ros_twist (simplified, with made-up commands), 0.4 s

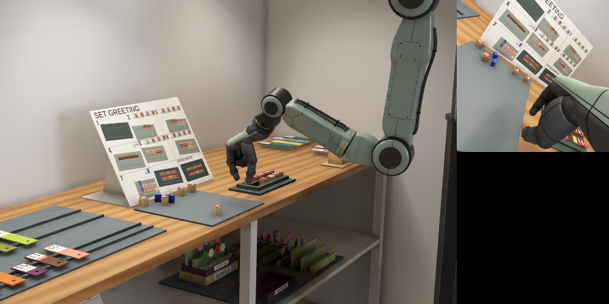R 490 -224 930, -6 -7 -100, 70 -72 1, 14, tips 19 33 149, 21 79 150, 8 53 89, -13 49 80. Base. Camera 586 1801 1419, -3 -98 -20, -100 2 1

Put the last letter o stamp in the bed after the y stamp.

twist: {linear: {x: 0.061, y: 0.136, z: -0.009}, angular: {x: -0.04, y: 0.02, z: 1.11}}
gripper: {position: 0.014}
thumb: {thumb_x: 0.000, thumb_y: 0.000, thumb_z: 0.000}
index: {index_x: 0.000, index_y: 0.000, index_z: 0.000}
middle: {middle_x: 0.000, middle_y: 0.000, middle_z: 0.000}
ring: {ring_x: 0.000, ring_y: 0.000, ring_z: 0.000}
cmd_vel: {linear: {x: 0.000, y: 0.000}, angular: {z: 0.000}}
